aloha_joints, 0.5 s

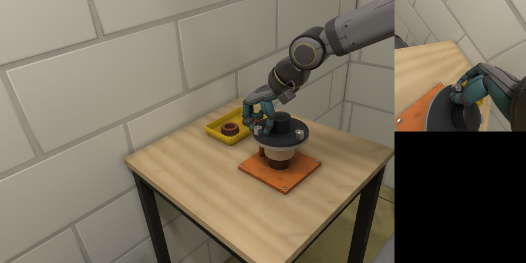R joints -32 -2 -22 120 -2 26 1, 472 84 125, -1 0 -100, 99 17 -1, 13, tips 13 21 104, 13 58 105, 5 36 62. Torso joints 447. Base. Camera 67 561 504, 69 -52 -51, -65 -75 -12
[-0.554, -0.030, -0.380, 2.089, -0.027, 0.447, 0.025, 0.17, 0.013, 0.021, 0.104, 0.013, 0.058, 0.105, 0.005, 0.036, 0.062, 0.447, 0.000, 0.000, 0.000]

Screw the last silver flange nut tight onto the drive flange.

[-0.525, 0.018, -0.457, 2.037, 0.509, 0.551, -0.792, 0.10, 0.013, 0.023, 0.105, 0.013, 0.053, 0.105, 0.005, 0.036, 0.062, 0.447, 0.000, 0.000, 0.000]
